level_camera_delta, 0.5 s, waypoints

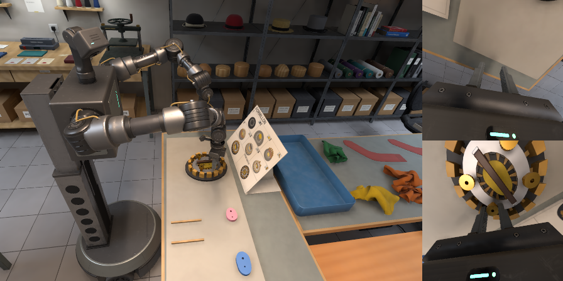R 77 826 870, 0 100 0, 30 0 96, 24. L 4 778 1169, 0 100 0, -93 0 -37, 35. Base. Camera 904, 4 61 79, 100 -7 0

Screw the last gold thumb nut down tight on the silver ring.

R500502500500525500492 L500500500 B500500500
